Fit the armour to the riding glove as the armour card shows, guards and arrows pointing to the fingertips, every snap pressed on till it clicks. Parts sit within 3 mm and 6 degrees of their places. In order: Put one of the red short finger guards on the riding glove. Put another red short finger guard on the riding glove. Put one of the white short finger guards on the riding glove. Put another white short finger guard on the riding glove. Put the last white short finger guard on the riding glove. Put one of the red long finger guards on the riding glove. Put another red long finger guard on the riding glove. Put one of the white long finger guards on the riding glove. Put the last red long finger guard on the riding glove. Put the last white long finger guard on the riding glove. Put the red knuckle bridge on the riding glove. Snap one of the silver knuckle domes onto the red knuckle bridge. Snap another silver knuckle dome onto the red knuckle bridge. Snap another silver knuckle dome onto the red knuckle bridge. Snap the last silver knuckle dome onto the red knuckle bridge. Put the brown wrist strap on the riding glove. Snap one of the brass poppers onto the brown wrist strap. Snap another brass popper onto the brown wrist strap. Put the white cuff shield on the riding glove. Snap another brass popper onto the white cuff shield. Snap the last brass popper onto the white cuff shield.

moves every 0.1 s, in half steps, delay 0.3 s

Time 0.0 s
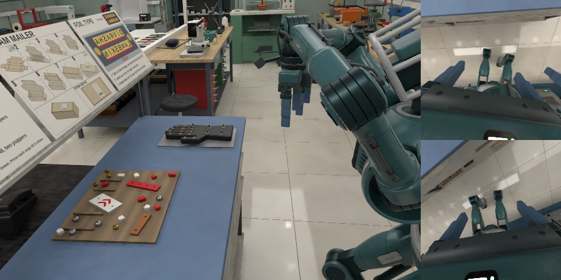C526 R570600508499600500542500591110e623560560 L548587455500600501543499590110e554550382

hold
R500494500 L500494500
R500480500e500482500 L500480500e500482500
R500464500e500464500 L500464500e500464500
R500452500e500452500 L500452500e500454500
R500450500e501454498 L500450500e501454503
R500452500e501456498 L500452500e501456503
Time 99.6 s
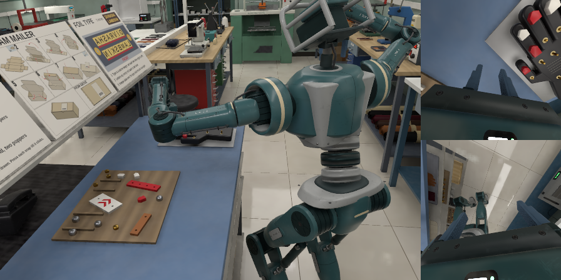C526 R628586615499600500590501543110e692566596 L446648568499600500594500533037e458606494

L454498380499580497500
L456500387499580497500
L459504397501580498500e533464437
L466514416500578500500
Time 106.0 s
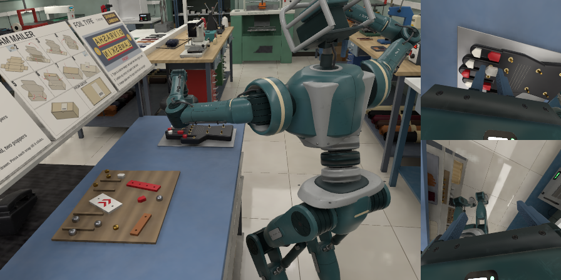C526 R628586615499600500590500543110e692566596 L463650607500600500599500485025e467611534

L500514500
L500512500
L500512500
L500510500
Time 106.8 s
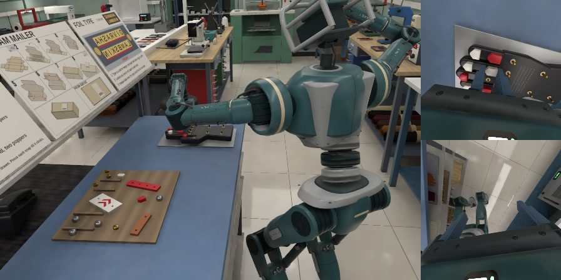C526 R628586615499600500590500543110e692566596 L463654607500600500599500485025e467612533

L500508500
L500516500
L500522500
L500528500
L500528500
hold
L500520500
L500504500
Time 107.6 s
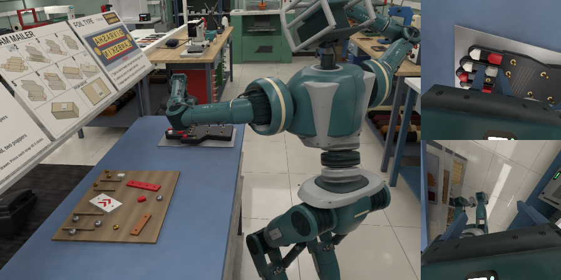C526 R629586615499600501590501544110e692566596 L463655607500600501599500485025e467613533

L500496500
hold
hold
hold
hold
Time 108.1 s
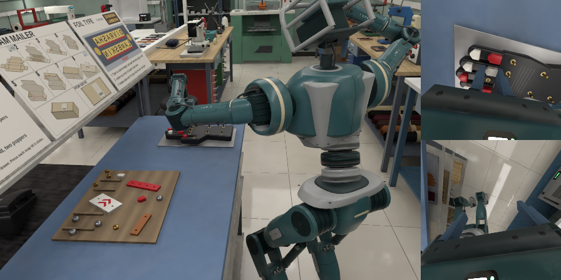C526 R628586615499600500590500543110e692566596 L463655607501600500599500485025e467613533

L500496500499502502510
L500496500499502502506
hold
hold
L500492500
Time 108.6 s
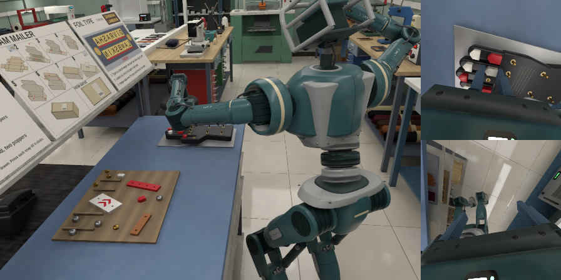C526 R628586615499600500590500543110e692566596 L463654607500600501599500485030e467613533

L500478500
L497470482500496500506
L491472449500492500500
L480480416500486500500e465494418
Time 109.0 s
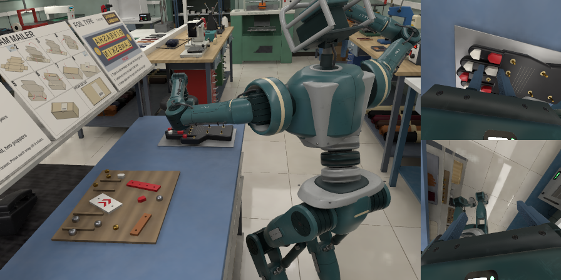C526 R628586615499600500590500543110e692566596 L463654607500600500599500485031e467612533

L477490394501482498500e464494396
L474498378499480497500e469492381
L471500367498480499500
L470500363500480500500
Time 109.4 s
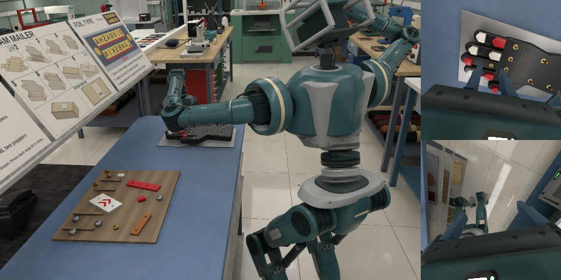C526 R628586615499600500590501543110e692566596 L461648598499600500599501490037e463611524

L471500359500480500500
L471500359498478499500
L471500361499478497500
L471500361499480497500
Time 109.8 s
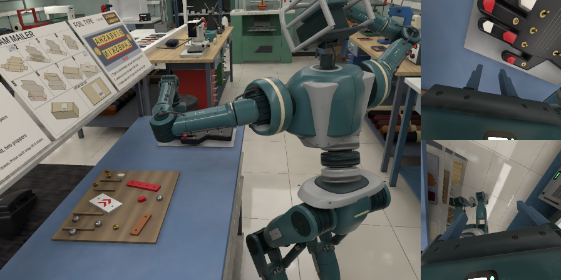C526 R628586615499600500590501543110e692566596 L455648571499600501600501504037e458608497

L471498361498480499500
L473498361500480500500e567418393
L473498361500480500500e574428406
L473498361500480500500e575442421
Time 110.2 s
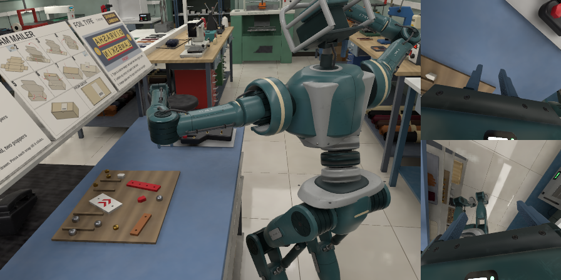C526 R628586615499600500590501543110e692566596 L449648542500600500598500519037e463594468

L470500363501480498500
L471502367498478499500
L475500374498478499500
L478506390500480500500
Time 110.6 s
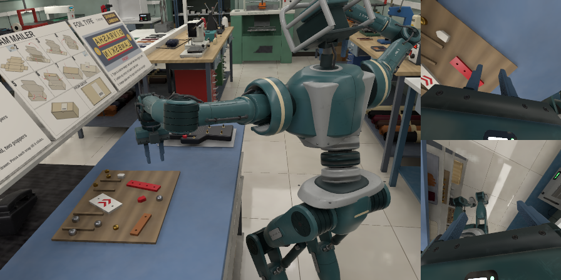C526 R628586615499600501590500544110e692566596 L443647513500600500594500533037e479579448

L481518408500480500500
L486528437498482499500
L492534466498486499500
L497528489500492500500
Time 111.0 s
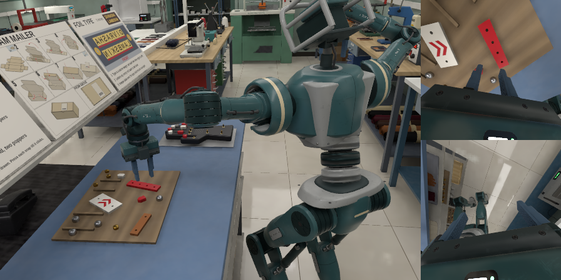C526 R628586615499600500590500543110e692566596 L438648487500600501588500547037e492572438

L499518497499496502500
L500508500
hold
hold
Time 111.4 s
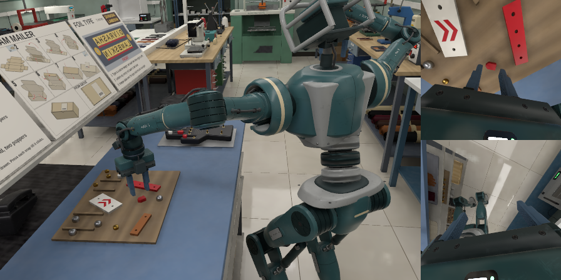C526 R628586615499600500590500543110e692566596 L436654478500600500583499556037e493573437

hold
L503506499
L503512497500498500500
L503520497
L501524498
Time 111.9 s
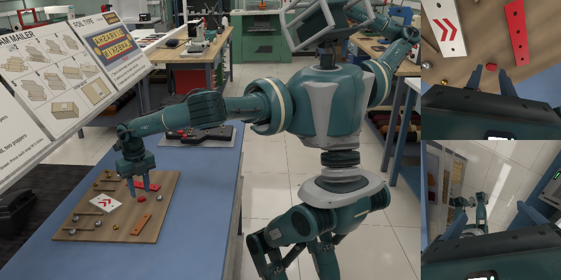C526 R628586615499600500590500543110e692566596 L436655478500600500582500557037e493573437

L500522500
L500516500
L500510500
hold
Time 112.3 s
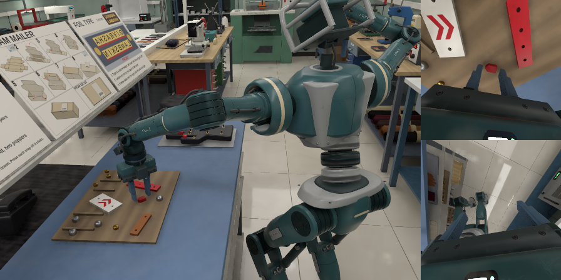C526 R628586615499600500590500543110e692566596 L436658477500600500582500557037e492573437

hold
L500500500500500500478
hold
hold
